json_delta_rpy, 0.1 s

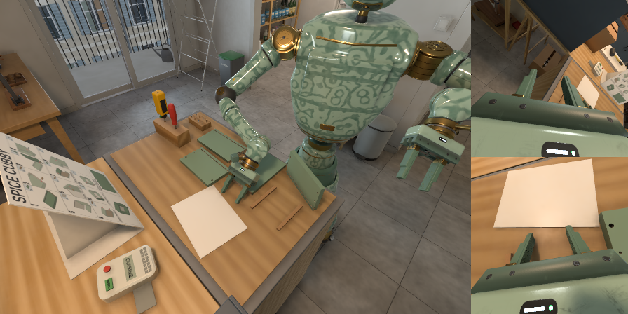R 554 -273 24, 69 -26 -68, -35 -94 0, 62. L 536 199 293, 77 -21 -61, 1 -94 34, 50. Base. Camera 1026 -56 704, -67 -28 -68, -38 92 -1

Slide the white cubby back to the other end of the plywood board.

{"right": {"position": {"x": 3.0, "y": -2.1, "z": -0.2}}}
